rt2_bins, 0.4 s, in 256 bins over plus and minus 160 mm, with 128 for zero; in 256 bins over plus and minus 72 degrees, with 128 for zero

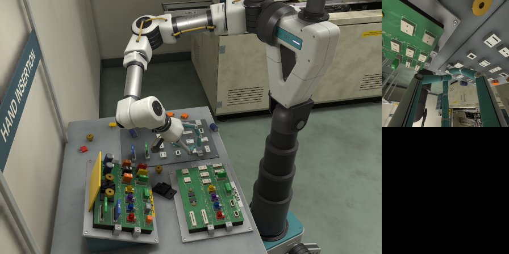R 325 -88 65, -59 -9 -80, -16 -96 22, 19, tips 0 13 191, 15 9 199, -15 9 200. Base. Camera 758 748 892, -35 -71 -61, -89 45 -1

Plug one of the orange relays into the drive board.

0 117 92 126 148 130 165 228 128 128 128 128 128 128 128 128 128 128 128 128
